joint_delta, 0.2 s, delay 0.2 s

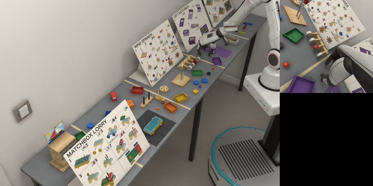R joints 81 27 120 -83 -29 44, 243 -533 36, -8 -21 -98, 91 -41 1, 25, tips 22 34 176, 22 99 178, 9 62 105, -14 57 94, -30 56 84. Torso joints 585. Base. Camera 1138 1134 1279, -18 -73 -66, -97 25 -2

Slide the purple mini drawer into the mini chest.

R558461504382411590501t500498500i500502500m500500500r500500500l500500500
